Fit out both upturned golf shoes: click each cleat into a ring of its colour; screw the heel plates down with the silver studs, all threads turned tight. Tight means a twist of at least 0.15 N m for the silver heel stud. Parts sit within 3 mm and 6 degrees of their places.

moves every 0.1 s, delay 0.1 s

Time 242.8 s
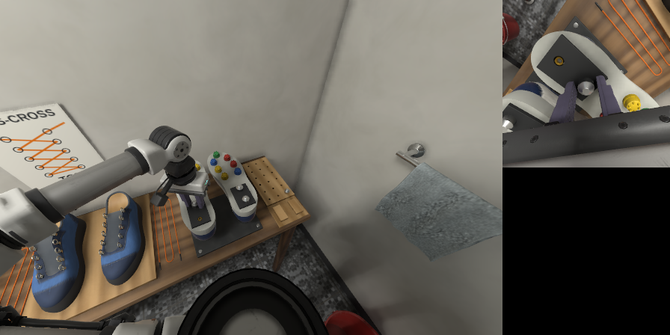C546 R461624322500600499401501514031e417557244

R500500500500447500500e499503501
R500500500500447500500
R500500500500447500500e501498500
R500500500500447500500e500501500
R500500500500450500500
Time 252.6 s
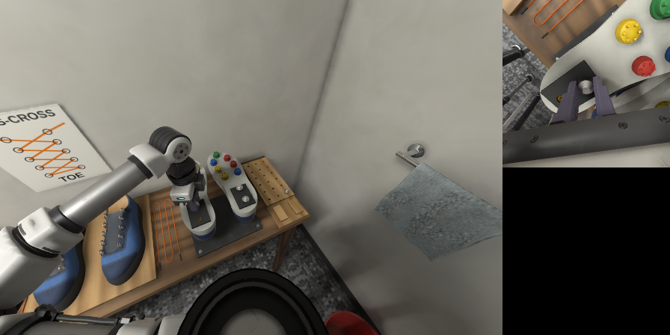C546 R461625323501600500506500600022e413578247

R498500500501553500500
R499500500501553501500
R499500500500554501500
R499499501500554500500e500498501
R499499501500553500500e500490498
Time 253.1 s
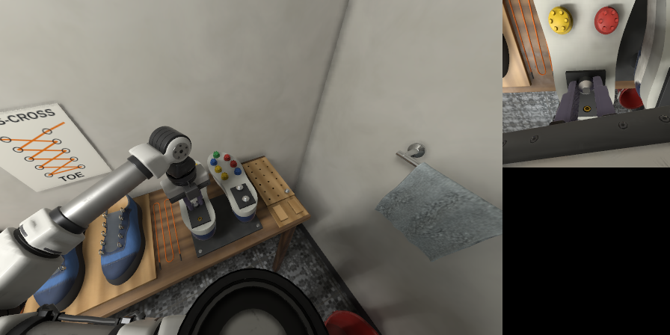C546 R461624322501600500586500551022e413579247

R499499501501553500500
R499499501501542500510
R499499501500521500509
hold
R500499501501500500500
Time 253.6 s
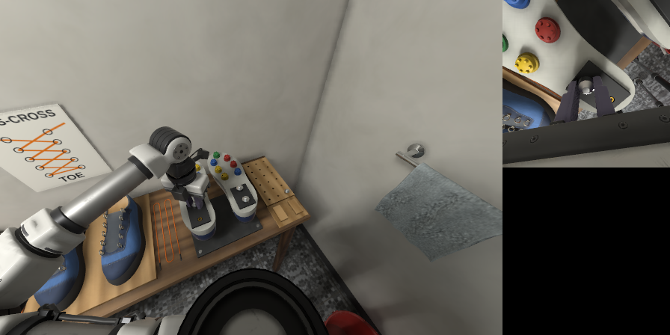C546 R461625322501600499597499477022e413579247

hold
hold
R500500500500488500500
R500501500500467500500
R500500500500452500500
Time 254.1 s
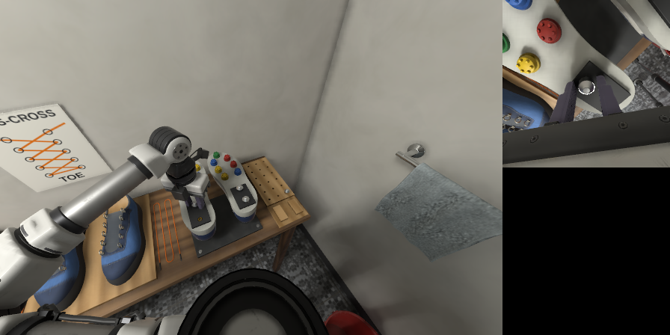C546 R461625323501600500598499483031e413579247

R500500500499448500500
R500500500499447500500
R500500500500447500500
R500500500500447500500e502483496
R500500500500447500500
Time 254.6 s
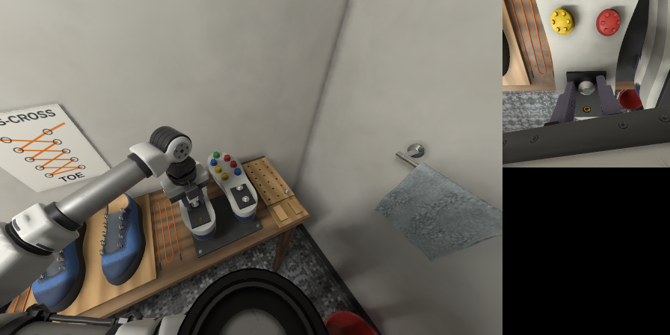C546 R461625323500600499573500568031e414573246

R500499500500446500500
R500500500500446500500
R500500500500447500500
R500500500500447500500
R499500500500447500500
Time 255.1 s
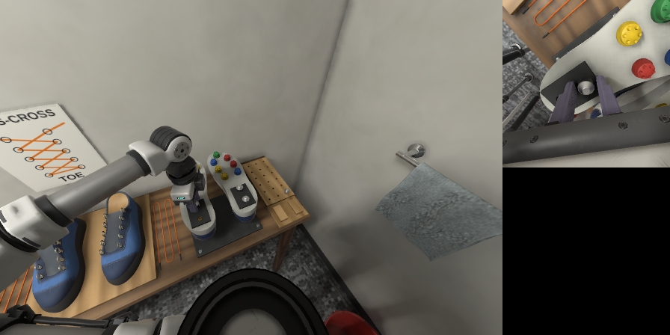C546 R461625323500600499484501599031e415564245

R500500500500446500500
R500499500500446500500
R500499500500447500500
R500500500501447500500e502493497
R500500500500447500500e499503499
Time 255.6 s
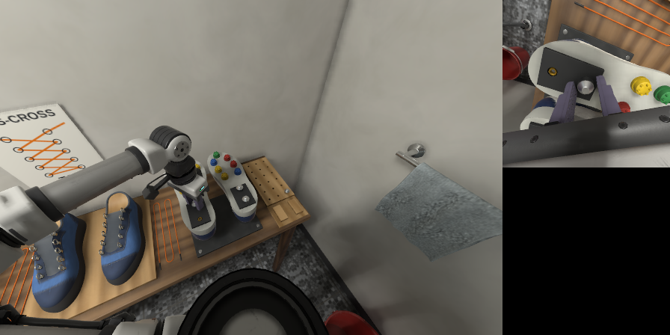C546 R461624323500600499409501542031e418555245

R500500500500447500500
R500500500500447500500e499502500
R500500500500447500500e498504500
R500501500500446500500
R500501500500446500500e501499500
